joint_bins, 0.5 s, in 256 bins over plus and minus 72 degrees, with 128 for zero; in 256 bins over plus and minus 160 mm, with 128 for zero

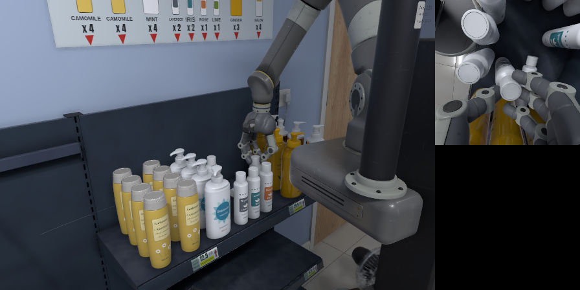R joints 25 34 30 121 -41 34 -7, 529 15 181, 5 2 -100, 89 45 6, 21, tips 0 -19 174, 30 15 178, 0 25 179, -30 3 173. Torso joints 891. Base. Camera -368 568 601, 86 -38 -33, -41 -91 -3

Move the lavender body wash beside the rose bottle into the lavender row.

130 124 131 128 131 132 124 11 128 129 128 128 126 127 128 125 128 128 128 128 128 128 128 128
